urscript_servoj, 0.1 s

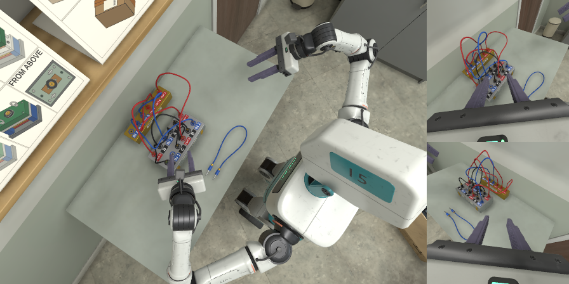R joints 99 67 -56 116 -78 81 15, 466 -207 316, 55 46 -70, 64 -77 0, 50. L joints 90 63 -45 116 -81 86 16, 469 204 316, 54 -46 -71, -65 -76 0, 50. Torso joints 325. Base. Camera 303 232 1085, 14 -18 -97, -79 -61 0
servoj([1.7216, 1.1757, -0.9854, 2.0319, -1.3605, 1.4100, 0.2616]) # right
rq_move(155) # right
servoj([1.5648, 1.0992, -0.7864, 2.0175, -1.4217, 1.5080, 0.2781]) # left
rq_move(156) # left
set_torso([0.325])
set_base([0.000, 0.000, 0.0000])

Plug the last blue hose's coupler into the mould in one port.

servoj([1.7227, 1.1735, -0.9860, 2.0314, -1.3612, 1.4118, 0.2629]) # right
servoj([1.5638, 1.1018, -0.7855, 2.0194, -1.4217, 1.5062, 0.2780]) # left
set_base([0.000, 0.000, -0.0999])
